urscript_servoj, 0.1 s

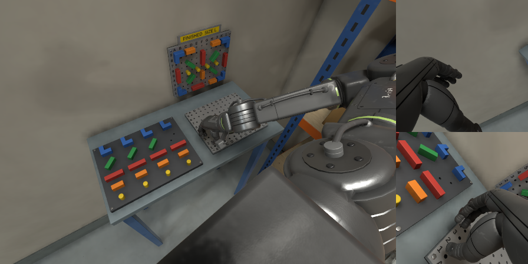R joints 54 89 -90 134 26 -43 66, 378 -307 949, 0 0 -100, 99 13 0, 30, tips 12 18 104, 20 61 105, 5 60 105, -8 34 55, -18 33 50. L joints 143 61 -128 129 81 -67 67, 460 220 1209, 0 0 -100, -100 0 0, 81, tips 13 10 103, 18 -89 104, 3 -90 105, -11 -90 102, -24 -88 86. Torso joints 818. Base. Head -38 53. Camera 111 -47 1480, 47 -37 -80, -62 -78 0
servoj([0.9487, 1.5546, -1.5724, 2.3384, 0.4467, -0.7556, 1.1522]) # right
rq_move(161) # right
set_thumb([0.012, 0.018, 0.104]) # right
set_index([0.020, 0.061, 0.105]) # right
set_middle([0.005, 0.060, 0.105]) # right
set_ring([-0.008, 0.034, 0.055]) # right
set_little([-0.018, 0.033, 0.050]) # right
servoj([2.4971, 1.0596, -2.2310, 2.2470, 1.4135, -1.1651, 1.1741]) # left
rq_move(0) # left
set_thumb([0.013, 0.010, 0.103]) # left
set_index([0.018, -0.089, 0.104]) # left
set_middle([0.003, -0.090, 0.105]) # left
set_ring([-0.011, -0.090, 0.102]) # left
set_little([-0.024, -0.088, 0.086]) # left
set_torso([0.818])
set_base([0.000, 0.000, 0.0000])
set_head([-0.6719, 0.9238])

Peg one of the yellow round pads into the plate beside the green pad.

servoj([1.0029, 1.4830, -1.6262, 2.3617, 0.4954, -0.7234, 0.9760]) # right
set_thumb([0.013, 0.018, 0.104]) # right
